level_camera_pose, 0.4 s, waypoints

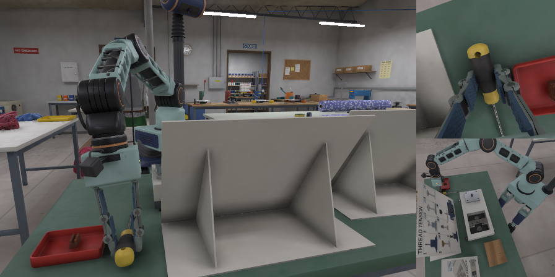R -159 293 440, 12 99 -10, -96 9 -25, 30. Base. Camera 318, 0 20 98, 100 0 0
R460573360512599490404509475030 B500500500

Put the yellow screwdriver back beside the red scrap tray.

R460573360513599489404510475044
